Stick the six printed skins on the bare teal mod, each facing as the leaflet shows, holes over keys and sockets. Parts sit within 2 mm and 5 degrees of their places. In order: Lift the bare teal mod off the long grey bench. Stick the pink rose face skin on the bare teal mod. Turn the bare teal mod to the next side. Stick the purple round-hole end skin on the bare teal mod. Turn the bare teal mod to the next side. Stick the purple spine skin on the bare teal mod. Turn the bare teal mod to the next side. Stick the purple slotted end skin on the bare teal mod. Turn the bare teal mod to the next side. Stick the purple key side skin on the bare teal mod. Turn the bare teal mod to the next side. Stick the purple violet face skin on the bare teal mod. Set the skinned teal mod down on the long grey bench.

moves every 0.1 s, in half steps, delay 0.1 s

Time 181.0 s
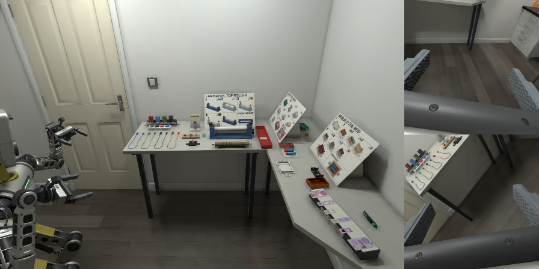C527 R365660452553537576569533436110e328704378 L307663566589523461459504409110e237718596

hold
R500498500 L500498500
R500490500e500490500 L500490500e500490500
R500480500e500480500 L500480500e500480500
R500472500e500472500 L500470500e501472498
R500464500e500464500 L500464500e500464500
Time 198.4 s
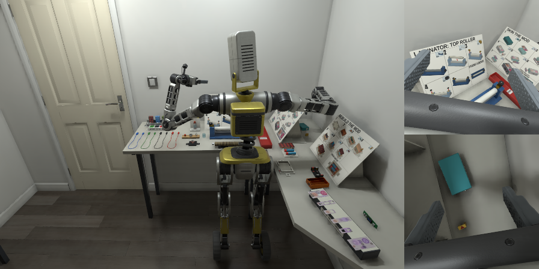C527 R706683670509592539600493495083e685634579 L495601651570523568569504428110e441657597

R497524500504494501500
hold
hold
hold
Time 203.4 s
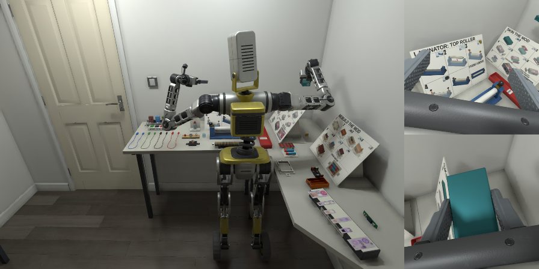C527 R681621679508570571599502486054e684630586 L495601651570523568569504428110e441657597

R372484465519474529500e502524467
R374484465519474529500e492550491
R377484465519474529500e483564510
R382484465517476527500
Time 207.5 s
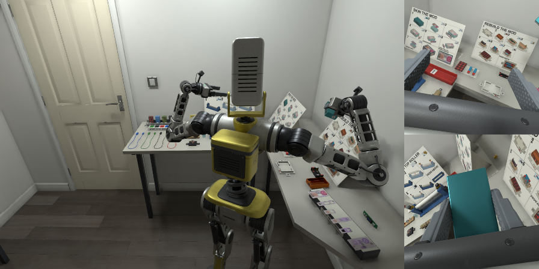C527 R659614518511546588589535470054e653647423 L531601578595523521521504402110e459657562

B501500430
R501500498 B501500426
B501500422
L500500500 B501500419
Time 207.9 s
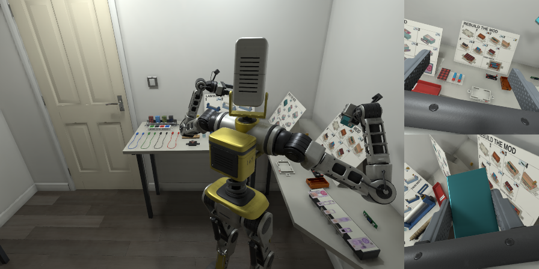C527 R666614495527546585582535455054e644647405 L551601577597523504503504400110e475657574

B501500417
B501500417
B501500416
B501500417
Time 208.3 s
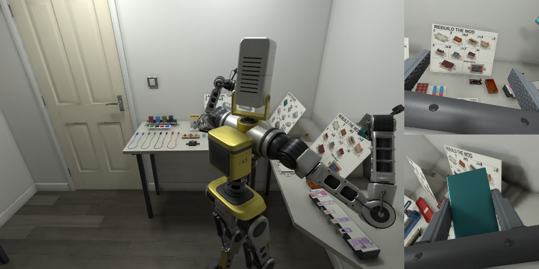C527 R668614458549546574566535434054e620647376 L581601569594523477475504403110e510657588

B502500418
B502500421
B501500424
B501500428
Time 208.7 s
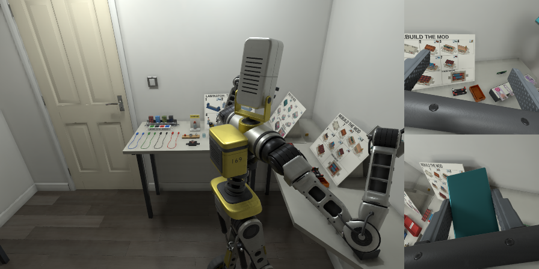C527 R663614431564546562551535421054e602647362 L601601558587523457455504411110e532657591

B501500433
B501500439
B500500445
B500500452
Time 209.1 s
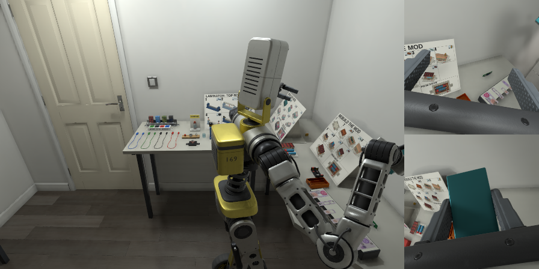C527 R652614404576546546532535412054e575647350 L620601541576523439437504423110e562657588

B501500459
L499500502 B501500467
R503500502 B501500475
L499500502 B500500483
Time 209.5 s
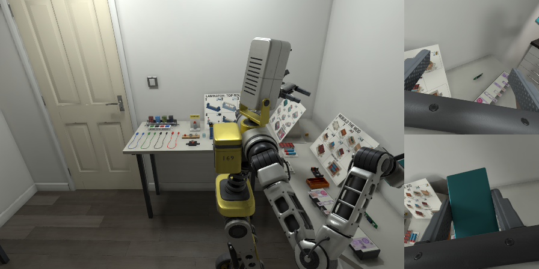C527 R644614392580546538523535409054e564647347 L627601532569523431429504430110e572657586

R500498503 L499500502 B500500492
hold
hold
hold
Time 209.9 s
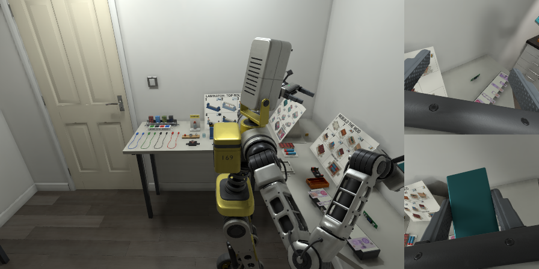C527 R642614389582546535520535408054e561646346 L629601530567523429427504432110e576657585

hold
R507490508514496498500
R518480516530492497500
R531468525550486497500
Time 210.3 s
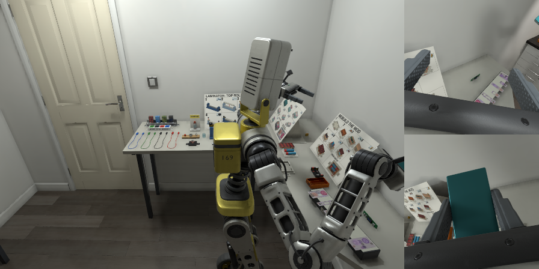C527 R644612391581541542523544413054e563648347 L629601530567523429427504432110e576657585

R538458533565480496500
R540452537575478496500
R542448538580478496500
R541450535581476498500e561558572
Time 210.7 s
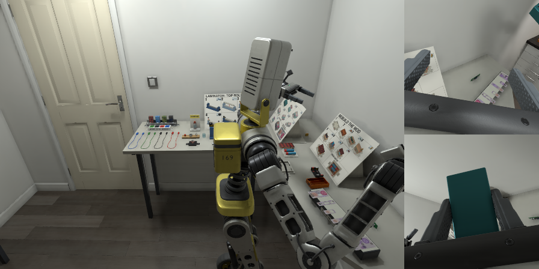C527 R652604397574514565534576445054e570655353 L629601530567523429427504432110e576657585

R540452534580474499500e560554581
R536454532579474504500e553548583
R535456530580474506500e548542587
R533460529580474509500e541538592
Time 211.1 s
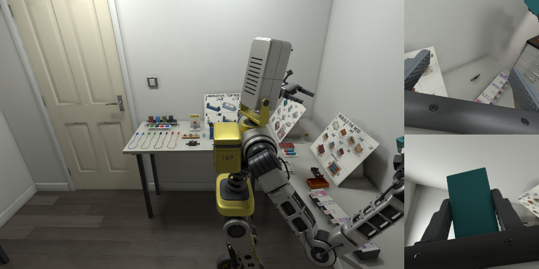C527 R661592405559466573538592512054e586668374 L629601530567523429427504432110e576657585

R533464529579474511500e536534596 L501502498
R532466528577472514500e531528597 L504510488505508496500
R530470527576470518500e525522598 L507518478512514494500
R530478527575468520500 L508524469516518492500
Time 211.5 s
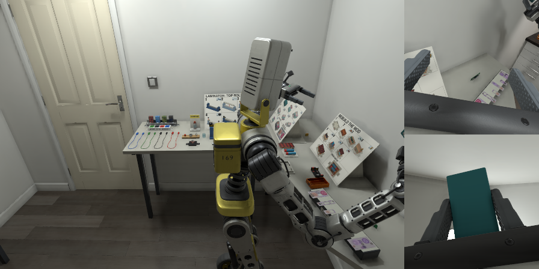C527 R668585411550434555520571567054e593674395 L630603527564525427423508436110e576657584

R530484527573468522500 L509528464518520489500
R529488528572466528500 L510530465518522489500
R526492532569464531500 L510530465519522491500
R524500532565464533500 L510528465519520491500
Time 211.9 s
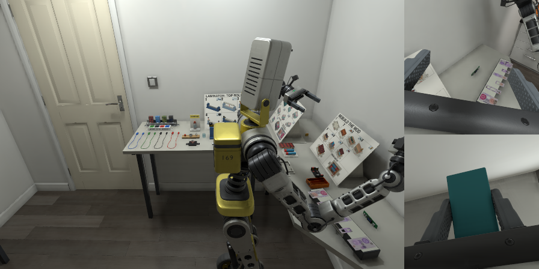C527 R674583416553421531493533594054e594676408 L631609521555530422417520449110e578658583

R522504534562464533500 L509528467517520490500
R517508535551466532500e498488404 L508526472516518492500
R512514531542468531500e504472379 L509522474513516492500
R512524528537468534500e508466404 L506520475513514492500
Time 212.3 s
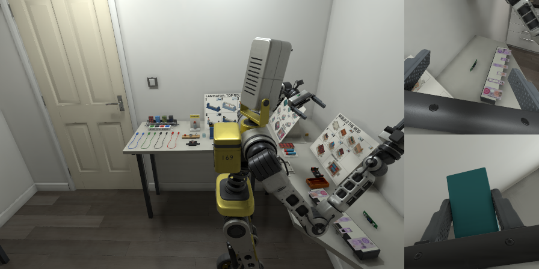C527 R678584424566426513466487593054e593676404 L633615514546536419412532464110e580657583

R511532543536462542500e510462425 L507524473516516492500
R507544558534456552500e512458432 L510528470517518490500
R499562566527454562500e511452431 L512528467517520490500
R488578573515454568500 L510530465519522491500
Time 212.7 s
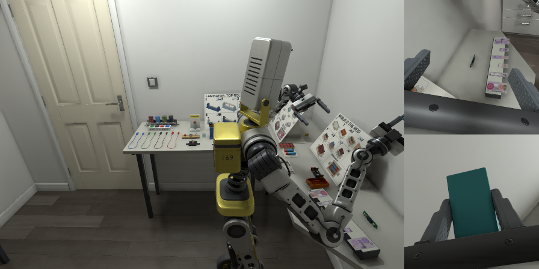C527 R679594435585452520453446570054e595666383 L636621507537544418411542482110e586655581

R477588575502456571500 L509530467519522491500
R467598575492456571500 L511530468517520490500
R458604571486460569500 L511530468518520489500
R450606565482464569500e514440468 L512530467520520490500
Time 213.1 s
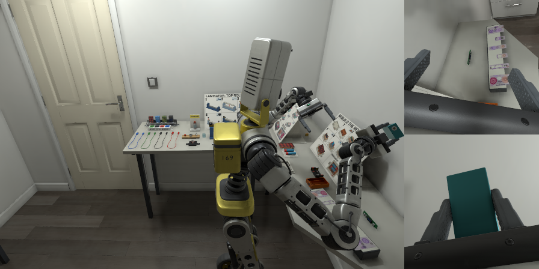C527 R674612449589494545465427559054e596657373 L638627500529552419413549500110e590654579

R443606560478466568500e519446484 L511530468520520490500
R441606553478468568500e523458499 L511530468517522490500
R438606551479470566500e525472513 L511530468517522490500
R435602549480470567500 L514530468519520491500
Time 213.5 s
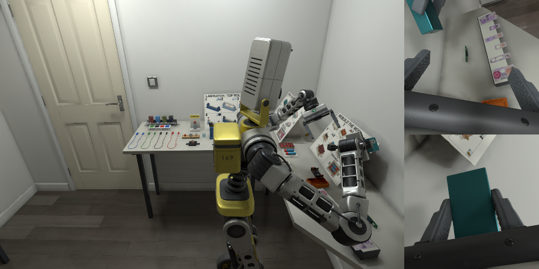C527 R662635462567542561489425565054e600646369 L640633493520561423418554521110e597653574

R436594543482472566500 L512530469520520490500
R440584535484476563500 L512530469518520489500
R451564526489482549500 L512530469517520490500
R465542517492488534500 L511528468519520491500
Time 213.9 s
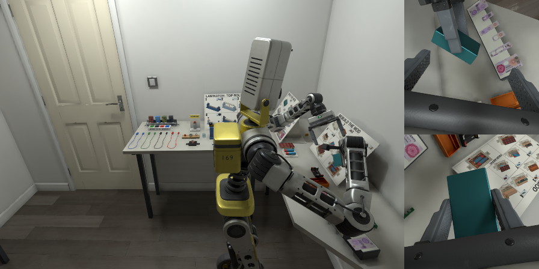C527 R649655470527573563510433574054e605644375 L643640486514570430427555541110e604652568

R481520509495492516500 L510526473517518490500
R495506504 L509522477513516492500
R500500500500500500500 L505514486508510496500
hold
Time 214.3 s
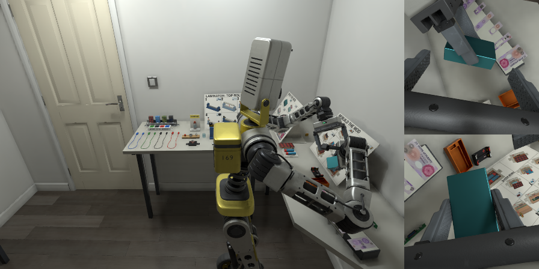C527 R646659472516577561513437576054e607645379 L645645481509577437437554556110e609651562

hold
hold
L503514490
L505530476500498500500
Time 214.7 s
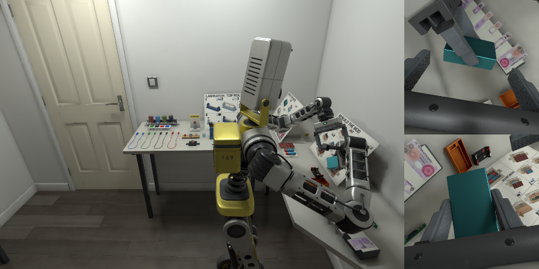C527 R646659472516577562513436576054e607645379 L645646480509577437437554556110e610651560

R500500500 L506542468
L508544466
L505540469
L505530476
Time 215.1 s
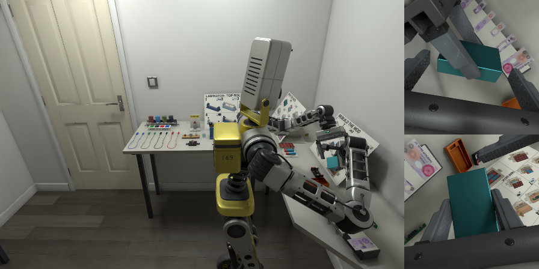C527 R646659472516577562513436576054e607645379 L646655473510577437437553556110e610655557

L502516487
hold
hold
L500498500500500500460
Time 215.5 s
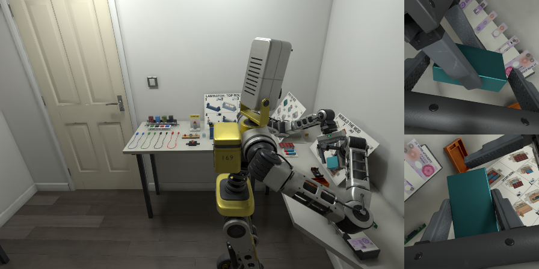C527 R646659472516577562513436576054e607645379 L647657471510577437437554556110e610656556

L500498500500500500460
L500500500500500500460
L500500500500500500490
L499500502500500500490
L499500502500500500490
hold
L500500500
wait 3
R500500500500500500516
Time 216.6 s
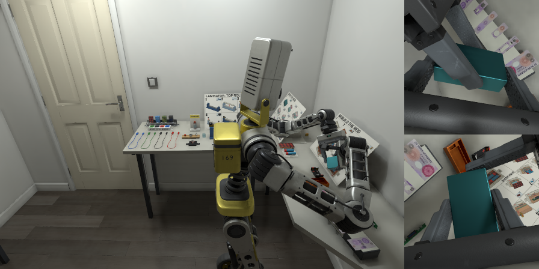C527 R646659472516577562513436576054e607645379 L647657471510577437437554556089e610656556

hold
R500500500
hold
R499492494
R495480484
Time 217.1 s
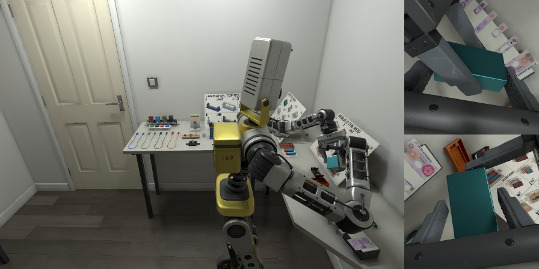C527 R646659472516577562513436576070e607645379 L647657471510577437437554556089e610656556

R491460468
R488442452
R485444432502498501500 L498500503498498503500
R488462412502496501500 L498500509490494510500
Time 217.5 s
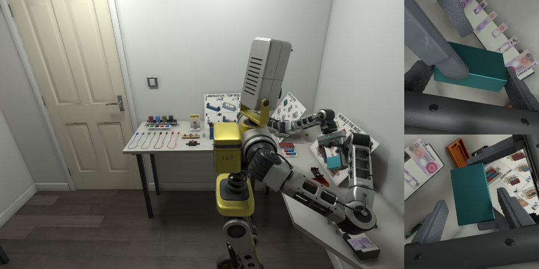C527 R644649464517577562513436576070e604640372 L647657471510577437437554556089e609656556

R489488400503492500500 L499500519483490520500
R490510396503488500500 L498502526475486531500
R485538419503486500487 L498502533470482538500e459534522
R476568458504484501500 L497502538465480541500
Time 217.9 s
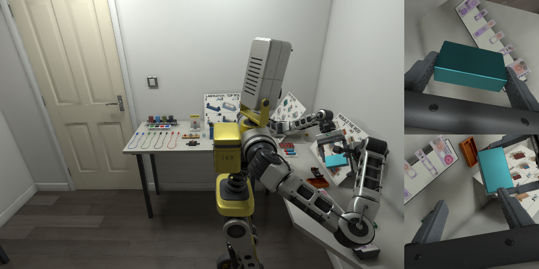C527 R641648443513576564508435575067e591641358 L646658476502568427423548542089e603661561

R470588500506484499489 L499502539464480543500
R469594532506486499500 L500502540465480544500
R468592551503486500489 L502500538466482542500
R469590556503486500500e495540521 L503500537467482538500
